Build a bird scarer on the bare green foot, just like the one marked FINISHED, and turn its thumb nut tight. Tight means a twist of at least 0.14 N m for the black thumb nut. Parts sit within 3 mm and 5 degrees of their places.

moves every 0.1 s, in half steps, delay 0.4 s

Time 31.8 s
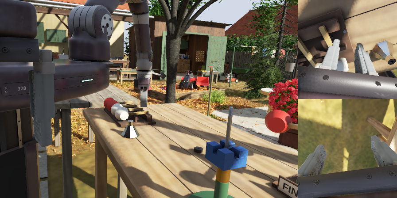C512 R462525302500600501577500563094e433409327 L497563517503600499509499400034e482444490

L499498502
hold
hold
hold
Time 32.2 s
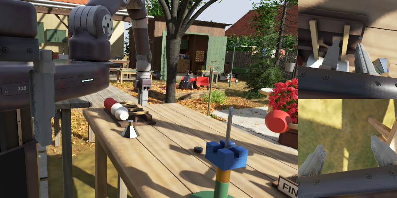C512 R462525303500600501577500563094e433409327 L496564526502600500541499409034e481447492

hold
L499498497
L500498496
hold
hold
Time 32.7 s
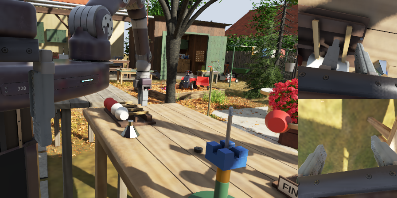C512 R463525303500600501577500563094e433409327 L496564526502600501541500409034e481447492

hold
L490512494500498500500
L480526491500496500500
L483538490
L491542495
